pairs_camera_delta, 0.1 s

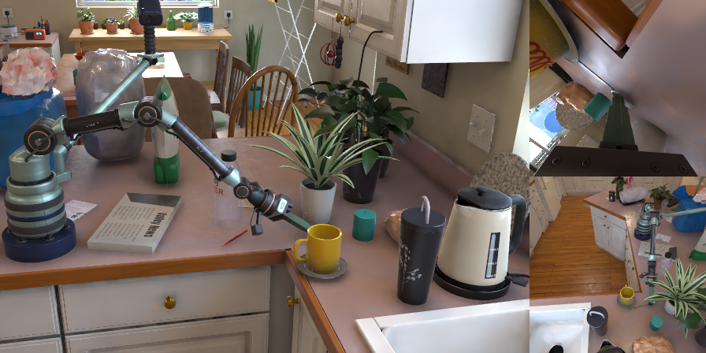R 130 148 1547, 81 51 30, -45 21 87, 0. Camera 743, 2 -92 -38

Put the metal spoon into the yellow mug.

position x=-19 y=-1 z=+2 rotation rx=-5.0 ry=-4.1 rz=-0.2
